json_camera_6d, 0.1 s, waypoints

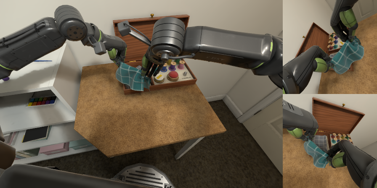R 9 -81 476, -30 59 75, 25 -71 66, 0, tips 16 44 122, 22 55 125, 4 54 124, -12 50 122, -27 51 110. L -89 -130 514, 2 52 86, -77 55 -32, 0, tips 13 -41 124, 21 -52 126, 2 -50 126, -13 -47 121, -28 -49 109. Base. Head 9 52. Camera 513, 0 -62 -79
{"right": {"position": [0.009, -0.081, 0.476], "rotation": [-0.921, -0.385, -0.068, 0.246, -0.707, 0.663], "gripper": 0.000, "thumb": [0.016, 0.044, 0.122], "index": [0.022, 0.055, 0.125], "middle": [0.004, 0.054, 0.124], "ring": [-0.012, 0.050, 0.122], "little": [-0.027, 0.051, 0.110]}, "left": {"position": [-0.089, -0.130, 0.514], "rotation": [0.632, 0.658, -0.408, -0.775, 0.548, -0.317], "gripper": 0.000, "thumb": [0.013, -0.041, 0.124], "index": [0.021, -0.052, 0.126], "middle": [0.002, -0.050, 0.126], "ring": [-0.013, -0.047, 0.121], "little": [-0.028, -0.049, 0.109]}, "base": [0.000, 0.000, 0.000], "head": [0.151, 0.901]}

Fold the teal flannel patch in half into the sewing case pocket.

{"right": {"position": [-0.022, -0.100, 0.490], "rotation": [-0.856, -0.515, 0.040, 0.395, -0.602, 0.693], "gripper": 0.000, "thumb": [0.018, 0.062, 0.113], "index": [0.020, 0.041, 0.119], "middle": [0.005, 0.049, 0.122], "ring": [-0.012, 0.051, 0.122], "little": [-0.027, 0.052, 0.110]}, "left": {"position": [-0.103, -0.159, 0.537], "rotation": [0.573, 0.703, -0.422, -0.819, 0.507, -0.268], "gripper": 0.001, "thumb": [0.019, -0.071, 0.111], "index": [0.019, -0.032, 0.118], "middle": [0.004, -0.040, 0.121], "ring": [-0.013, -0.048, 0.121], "little": [-0.028, -0.049, 0.109]}, "base": [0.000, 0.000, 0.000], "head": [0.140, 0.899]}
